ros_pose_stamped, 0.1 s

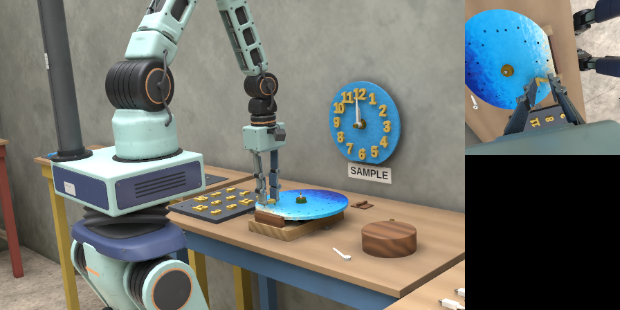R 385 29 88, -1 -1 -100, -100 -2 1, 29. Base. Camera -623 -1126 535, 60 77 -21, 77 -63 -8
pose: {position: {x: 0.3848, y: 0.0295, z: 0.0880}, orientation: {x: 0.716, y: -0.698, z: -0.002, w: 0.006}}
gripper: {position: 0.0292}
base: {forward: 0.0000, left: 0.0000, turn_left: 0.000}

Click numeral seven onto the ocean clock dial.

pose: {position: {x: 0.3853, y: 0.0296, z: 0.0824}, orientation: {x: 0.716, y: -0.698, z: -0.003, w: 0.005}}
gripper: {position: 0.0010}
base: {forward: -0.0001, left: -0.0002, turn_left: 0.000}
